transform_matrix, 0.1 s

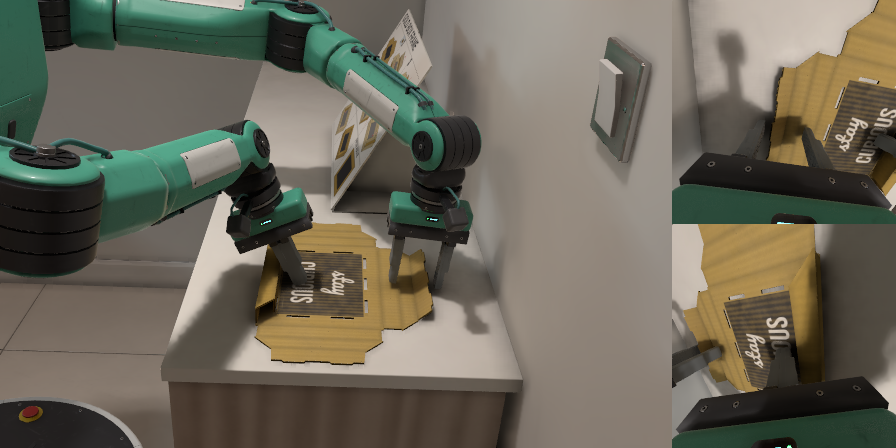R 549 151 815, 39 14 -91, -85 -33 -41, 0. L 710 210 821, -10 -3 -99, -93 -34 10, 55. Base. Camera 906 -692 1389, -30 83 -47, 93 35 3
right matrix: 0.355 -0.851 0.386 0.549 -0.935 -0.328 0.137 0.151 0.010 -0.410 -0.912 0.815; gripper: 0.000
left matrix: 0.344 -0.934 -0.097 0.710 -0.939 -0.342 -0.034 0.210 -0.001 0.103 -0.995 0.821; gripper: 0.055
base: 0.000 0.000 0.000

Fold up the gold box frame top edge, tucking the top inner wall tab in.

right matrix: 0.350 -0.853 0.387 0.554 -0.937 -0.326 0.129 0.150 0.016 -0.407 -0.913 0.797
left matrix: 0.343 -0.939 -0.014 0.692 -0.939 -0.343 -0.004 0.202 -0.001 0.015 -1.000 0.818
